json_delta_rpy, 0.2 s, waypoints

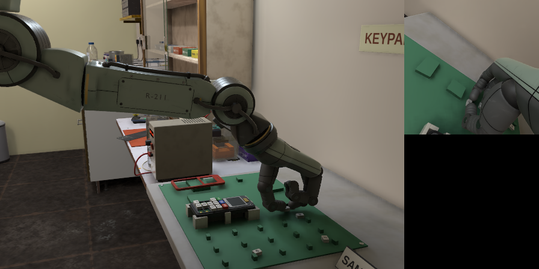R 615 81 4, 3 1 -100, 98 18 3, 0, tips 22 42 129, 25 68 131, 8 51 82, -13 48 73. Base. Camera 397 -592 342, 7 96 -26, 100 -8 -1

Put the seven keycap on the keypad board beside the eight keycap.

{"arm": {"position": {"x": 0.1, "y": 1.0, "z": 5.9}, "thumb": {"thumb_x": 0.6, "thumb_y": 3.8, "thumb_z": -1.5}, "index": {"index_x": 0.6, "index_y": -3.6, "index_z": -1.7}, "middle": {"middle_x": 0.0, "middle_y": 0.2, "middle_z": -2.7}, "ring": {"ring_x": 0.0, "ring_y": 1.0, "ring_z": -2.1}}}
